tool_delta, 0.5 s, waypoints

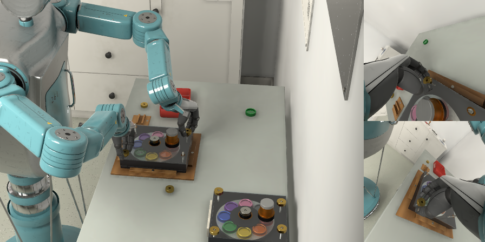R -178 1088 1422, 0 100 0, 30 0 95, 28, tips 15 25 124, 24 68 126, 7 68 125. L 8 1088 1525, 0 100 0, -56 0 -83, 16, tips 14 -31 124, 24 -63 125, 6 -61 125. Base. Camera 1150, 0 57 82, 100 1 0

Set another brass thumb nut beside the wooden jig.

R499501501499499557489t500505500i500494500m500495500 L500499499500500443485t502486496i500505498m500505498 B500500500
